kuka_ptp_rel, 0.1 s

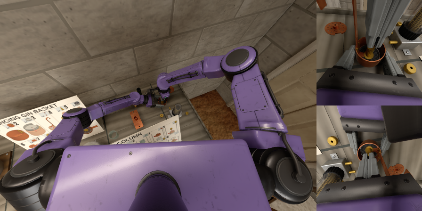R joints 98 10 46 87 -62 -56 155, 476 -50 71, 0 0 -100, 94 34 0, 3. L joints 47 28 91 73 -32 -32 89, 475 -41 23, 8 -88 -47, -100 -10 0, 66. Torso joints 824. Base. Head -2 66. Camera 110 -2 757, 41 -2 -91, -4 -100 0

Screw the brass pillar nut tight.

R: GRIP(0.4)
L: GRIP(60.0)
